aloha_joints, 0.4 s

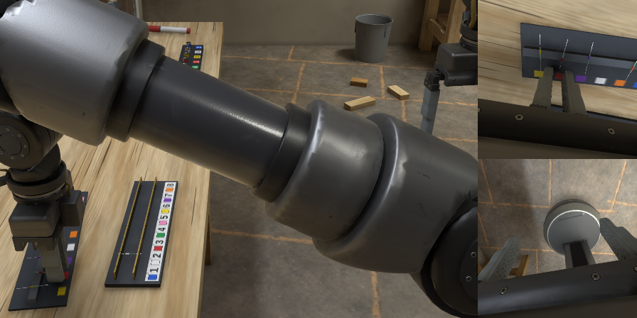R joints 141 -13 -130 97 -30 43 -154, 455 45 1004, 0 0 -100, 0 -100 0, 110. L joints -12 118 -17 101 -55 21 11, 348 643 885, 0 0 -100, 99 -11 0, 14. Torso joints 637. Camera -256 476 1397, 85 -11 -51, -12 -99 0
[-0.217, 2.054, -0.291, 1.769, -0.960, 0.366, 0.188, 0.13, 2.467, -0.224, -2.274, 1.699, -0.526, 0.757, -2.692, 1.00, 0.637]

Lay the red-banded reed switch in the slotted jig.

[-0.224, 2.051, -0.288, 1.767, -0.958, 0.363, 0.187, 0.00, 2.467, -0.224, -2.274, 1.699, -0.526, 0.758, -2.692, 1.00, 0.637]
